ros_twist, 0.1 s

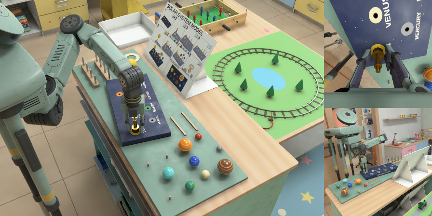R 502 -157 63, 0 0 -100, 78 -63 0, 36. Base. Camera -17 -914 1029, 48 55 -69, 75 -66 0

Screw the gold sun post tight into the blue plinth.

twist: {linear: {x: 0.000, y: -0.003, z: -0.011}, angular: {x: -0.01, y: 0.00, z: 0.60}}
gripper: {position: 0.036}
cmd_vel: {linear: {x: 0.000, y: 0.000}, angular: {z: 0.00}}
